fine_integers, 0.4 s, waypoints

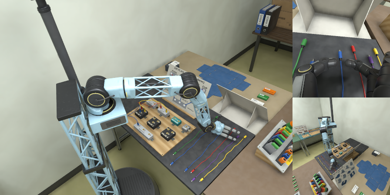R 910 -53 21, 76 13 -64, 28 -95 14, 17, tips 0 -21 158, 30 125 157, 0 19 160, -30 123 159. Camera 100 -960 1393, 17 74 -66, 94 -32 -11
90969,-5277,2061,27949,4965,13282,1714,0,-2126,15780,3035,12458,15713,0,1918,15966,-3034,12254,15896

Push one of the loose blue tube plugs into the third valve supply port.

92004,-5057,1760,27953,4960,13277,1605,0,-2078,15764,3034,12385,15730,0,1838,15950,-3034,12570,15584
